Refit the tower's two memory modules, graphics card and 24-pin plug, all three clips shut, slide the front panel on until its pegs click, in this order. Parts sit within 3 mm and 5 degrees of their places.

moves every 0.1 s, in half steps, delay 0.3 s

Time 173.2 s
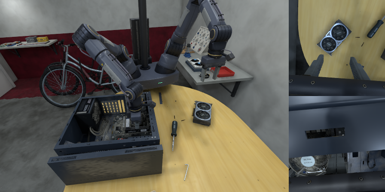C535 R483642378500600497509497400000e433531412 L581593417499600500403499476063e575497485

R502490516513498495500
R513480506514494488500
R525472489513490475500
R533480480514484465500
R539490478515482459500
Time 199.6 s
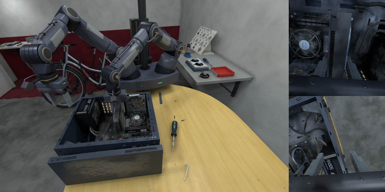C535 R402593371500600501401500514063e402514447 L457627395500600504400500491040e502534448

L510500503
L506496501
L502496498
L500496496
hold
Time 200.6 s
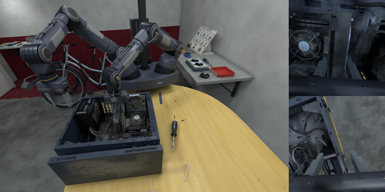C535 R402593371500600501401500514063e402514447 L457628395499600504400500491040e503535448

L502502504
hold
hold
L502498504
L502500504498500500511
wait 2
R502498502 L500498502
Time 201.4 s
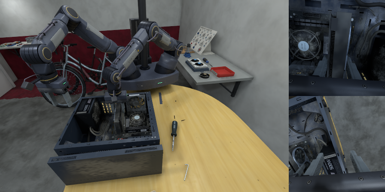C535 R402593371500600501401500514063e402514447 L457628396500600501400500491040e502533449

L500496502
L502490502
L502482502
L502472502
L502464502
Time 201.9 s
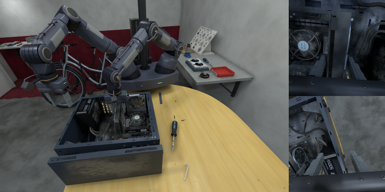C535 R402593371500600501401500514063e402514447 L457629396500600500400500491051e502533450

L502468500
L502478502
L502488502
hold
hold
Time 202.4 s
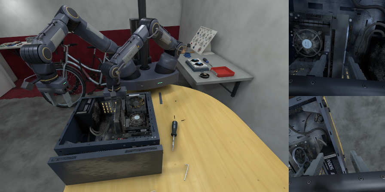C535 R402593371500600501401500514063e402514447 L457622396500600500400500491051e503530451

L502498502500500500460
L502498502500500500460
L502498502500500500460
hold
L502498502500500500460
L502498502500500500472
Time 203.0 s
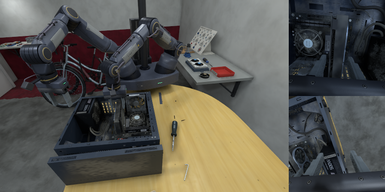C535 R402593371500600501401500514063e402515447 L457620396500600500400500491049e503530451

hold
hold
L502500502
L506502503
L510504503
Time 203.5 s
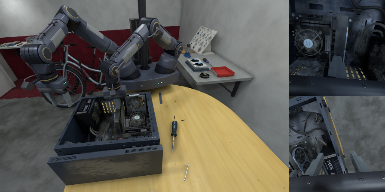C535 R402593371500600501401500514063e402514447 L457620396500600500400500491000e503530451

L512510503
L510516503
L508520503
L505528505
L505538505
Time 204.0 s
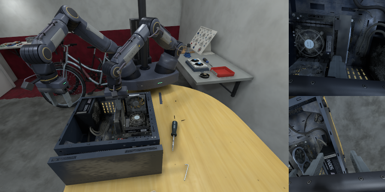C535 R402593371500600501401500514063e402514447 L458622396500600500400500491000e504529451

L505544505
L506544503
L506544503
hold
hold
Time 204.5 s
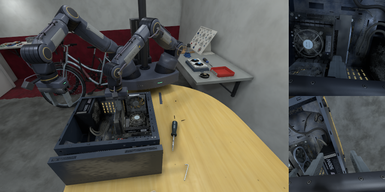C535 R402593372500600500401500514063e402515447 L458623396499600500400499491000e504530450

L508532503
L508518501500498498540
L510496499500492500540
L513476493498482500540
L514470486498466504540
L514480482499452506538
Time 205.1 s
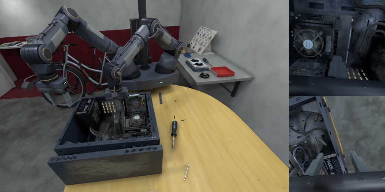C535 R402593372500600501401500514063e402515447 L458623396499600500400499491000e504530450

L517494476501442508500
L517500474503440508500
L517502474503438510500
L517504474503438508500
L517502474505440509500
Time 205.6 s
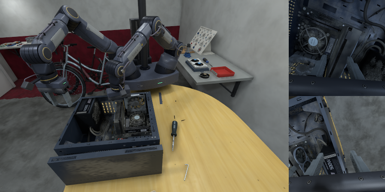C535 R402593371500600501401500514063e402515447 L462619391496600500409496459050e506528450

L517502474505440509500
L519502472507438509500
L517504474507440509500
L517504474507440509500
L517506474509442509500
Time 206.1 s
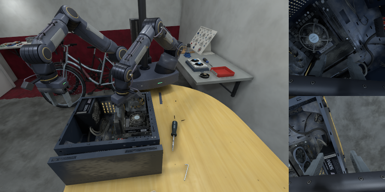C535 R402593371500600501401500514063e402514447 L466620383488599499447493416050e508530447

L513518477509450509500
L508536481505460507500
L499566490503474504500
L493586495502490502500
L490588499
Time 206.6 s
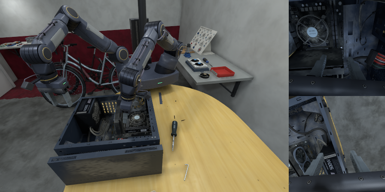C535 R402593371500600501401500514063e402514447 L470623376481598499497498400050e510534443

L490572501
L496550502
L498530502
L498520502
L496524502
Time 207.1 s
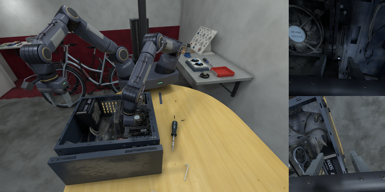C535 R402593371500600501401500514063e402514447 L468643374479598499509501400050e508547438

L492516501
L490504503
L491496505
L495494505
L497492508
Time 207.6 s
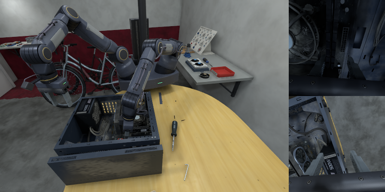C535 R402593371500600501401500514063e402514447 L467650374479598499508501400050e507553437

L497490510
L495490511
L495492511
hold
hold
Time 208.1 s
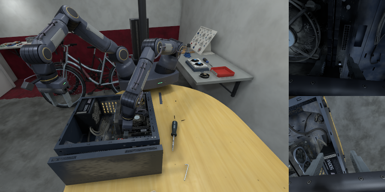C535 R402593371500600501401500514063e402514447 L466649374480598498508500400050e506552438

hold
L505494507
L511490505
L513480506
R504498502 L510468499
R514502498 L508442497
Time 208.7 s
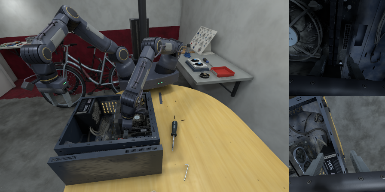C535 R402593371500600501401500514063e402514447 L466648375480598498508499400050e506550438

R529508493502500500500 L510418497e504456517
R552516488506500499500 L512400501
R573524481510500499500 L510390503
R587528476510500497500e513538439 L514388504
R596530473510498497500e518542436 L517394506
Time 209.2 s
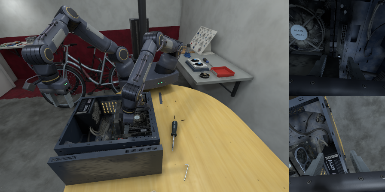C535 R405594371500600501401500514063e402515446 L469637374479598498508500400050e508543440

R596530475512498497500 L534414516500500498500
R594528475510500499500 L558440523500500496500
R596530473510500497500 L583460534501500494500
R596530473510500497500 L598476540501500494500
R594530473510500497500 L602484542501500494500
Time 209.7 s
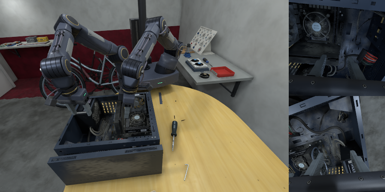C535 R427601364502599511401501513063e407523431 L473610375479598498509500400050e513527446

R592530475510500497500 L606486543501500494500
R589528476510500497500e561556441 L605486545501500494500
R581524477510500499500e560556453 L604486543501500494500
R562520483506500499500 L605486545503500494500
R539512491504498498500 L605484545501500492500
